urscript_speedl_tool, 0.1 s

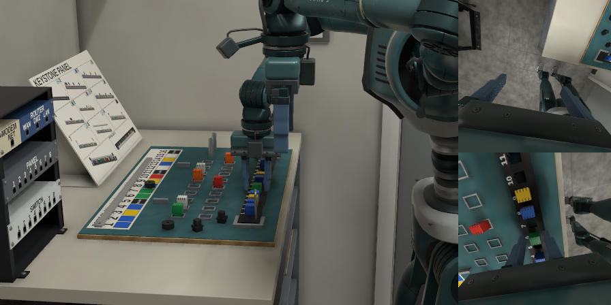R 52 567 1584, -1 100 0, 99 1 -14, 35. L 77 306 1084, 0 100 0, 14 0 99, 110. Base. Camera 1487, -1 30 96, 100 2 0

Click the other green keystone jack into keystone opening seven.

speedl(in_tool([-0.056, -0.062, -0.149, 0.00, 0.00, 0.00]), a=5) # right
rq_move(173) # right
speedl(in_tool([0.000, 0.000, 0.000, 0.00, 0.00, 0.00]), a=5) # left
rq_move(0) # left
set_base([0.000, 0.000, 0.00])
